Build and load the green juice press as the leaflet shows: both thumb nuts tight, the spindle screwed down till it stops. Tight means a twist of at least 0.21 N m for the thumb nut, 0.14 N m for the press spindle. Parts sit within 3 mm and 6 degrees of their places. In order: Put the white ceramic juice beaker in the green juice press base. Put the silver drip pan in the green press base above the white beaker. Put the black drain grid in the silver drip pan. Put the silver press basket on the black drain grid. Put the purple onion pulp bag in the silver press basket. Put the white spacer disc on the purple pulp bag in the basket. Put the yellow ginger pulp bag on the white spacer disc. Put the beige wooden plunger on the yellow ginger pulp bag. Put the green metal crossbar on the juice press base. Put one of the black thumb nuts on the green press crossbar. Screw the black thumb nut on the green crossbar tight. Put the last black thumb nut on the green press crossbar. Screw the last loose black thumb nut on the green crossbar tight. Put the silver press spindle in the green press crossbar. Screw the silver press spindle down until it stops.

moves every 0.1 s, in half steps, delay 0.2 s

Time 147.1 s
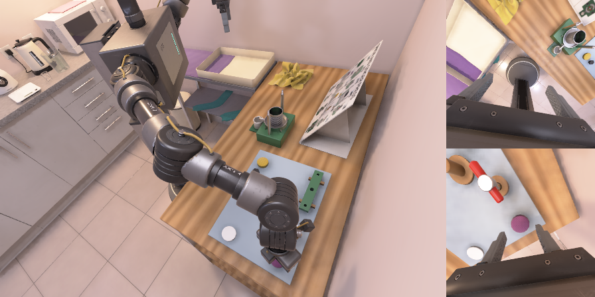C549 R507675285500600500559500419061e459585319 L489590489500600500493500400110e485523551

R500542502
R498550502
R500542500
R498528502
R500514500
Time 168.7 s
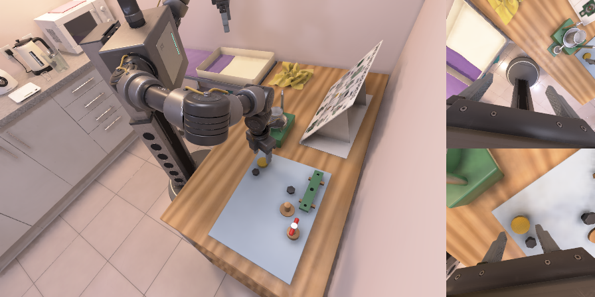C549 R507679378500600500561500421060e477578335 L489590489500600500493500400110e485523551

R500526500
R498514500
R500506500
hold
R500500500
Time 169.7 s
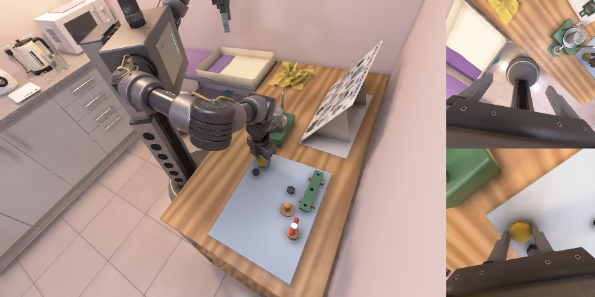C549 R507685378500600500562500421046e478582335 L489590489500600500493500400110e485523551

R500500500500500500496
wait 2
R495480506
R493460515
R485434533500502500500
R475420552e510446519
R466414565e515438529
R464416571e519438538
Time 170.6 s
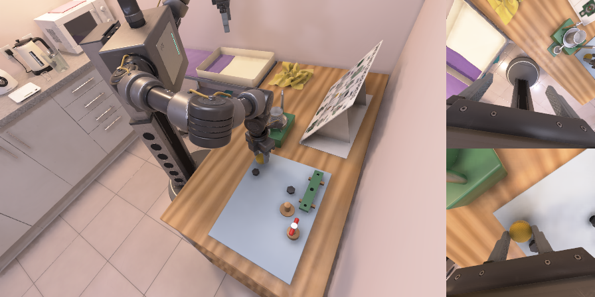C549 R505676382500600500561500421046e479576336 L489590489500600500493500400110e485523551

R465420573500502502500e520442542
R469418578e522436548
R479420580500502500500e523434558
R493420582500502500500
R519424578
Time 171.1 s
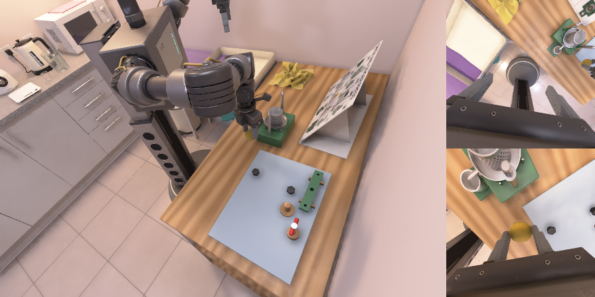C549 R497656399500600500560500420046e484560348 L489590489500600500493500400110e485523551

R548432572500504502500
R577452557
R596470545e518472566
R607492534502502498500e518478566
R606510529e522494566
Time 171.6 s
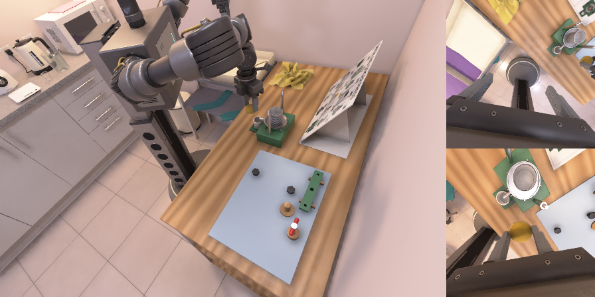C549 R507640416499600499559500419046e489550364 L489590489500600500493500400110e485523551

R582540521500502498500
R555564513
R528564504e525556512
R510548501
R500526498
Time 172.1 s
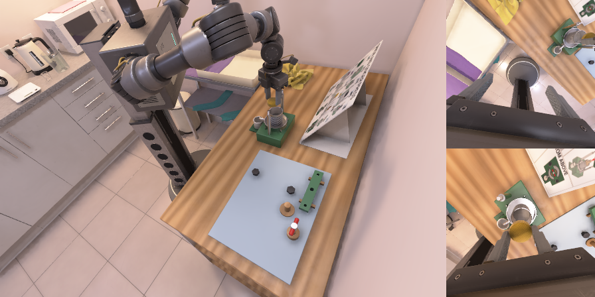C549 R527648422499600500557500418046e495556375 L489590489500600500493500400110e485523551

R498514498
hold
hold
hold
R500500500
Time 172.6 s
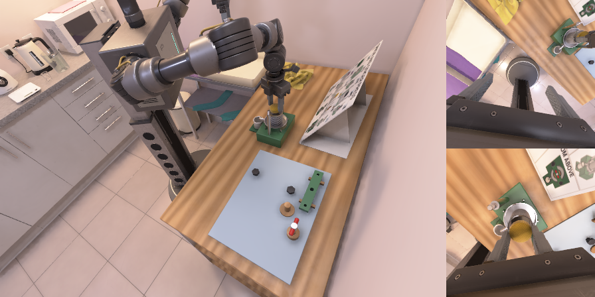C549 R527653422500600500557500418046e496559375 L489590489500600500493500400110e485523551

hold
hold
R500502502
R500506502
R500510500
R500512500
